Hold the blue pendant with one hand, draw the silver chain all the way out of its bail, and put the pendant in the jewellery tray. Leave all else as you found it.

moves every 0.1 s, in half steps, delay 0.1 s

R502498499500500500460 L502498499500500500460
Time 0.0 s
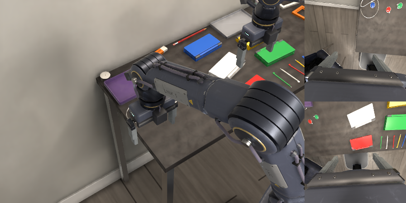C550 R576686448500600500583500555110e651613429 L500700390500600500583500556110e548612335

R494500499501498502460 L499500503500504500460
R483504496502496503460 L495502508500508500460
R462510493507492507500 L488504515500516500500
R442514489510488513460 L480508524500524500460
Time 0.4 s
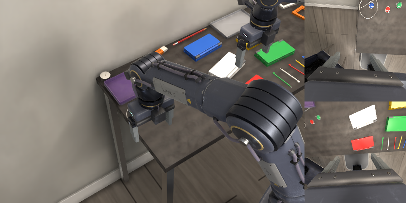C550 R573687447499600501582501557092e650613429 L499700391500600500585500552088e547612336

R417522484512484516460 L472512534500534500460
R395528483514480519462 L465518543501544502468
R382532481518476522500 L461520548501548502500
R379534479519474523500 L462522552500550500500
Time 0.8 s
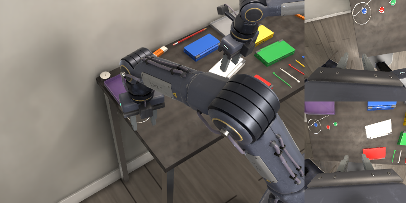C550 R554693444486599509574504567034e640616428 L492704399500600500596500527038e541616343

R380536478519474526500 L463524551500550500500
R382538481518476524500 L466526552501550502500
R383540483518476524500 L471528551501550502500
R383546483519476526500 L472532553501550502500
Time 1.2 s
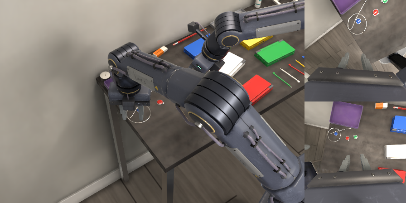C550 R528701439467593518559505580032e624623426 L484709410500600500599500490038e532623352

R387550485519476526500 L476536553501550502500
R388552487519474523500 L481538552501550502500
R401552489518476522500 L488538545500546500500
R419548491514480519500 L494534536500538500500
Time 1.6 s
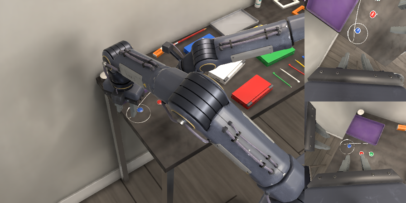C550 R503712436449583521543503590032e609634422 L478718422500600500589500454038e525633361

R446536496510486515500 L500524526501528502500
R465526501507492512500 L503516520501520502500
R481516500505494508500 L504508510501512502500
R490508499 L502504503
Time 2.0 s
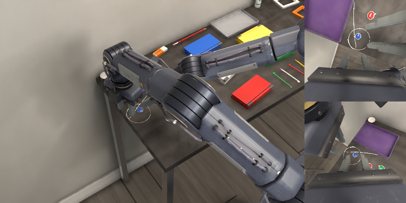C550 R492720435439576522534500594032e601644420 L478723427500600500578500438038e522639366

hold
L503498501500500500500
hold
hold
L502498499
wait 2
R506496499 L503496498
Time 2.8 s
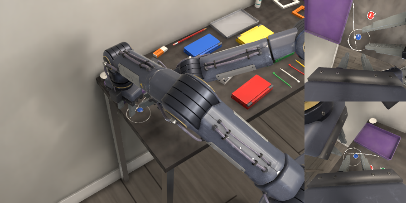C550 R491721435438576522533500594032e600646420 L478724427500600500578500437038e521640367

hold
hold
hold
R495506503 L503498498500500500476
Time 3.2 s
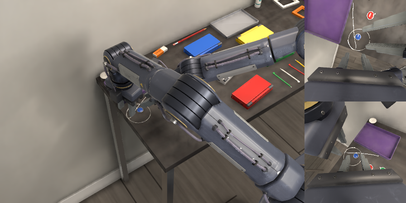C550 R492720435438576522533500594032e600645420 L478723427500600500578500437038e521639367

R487518506
R479536508
R475548509 L503498501
R481546507
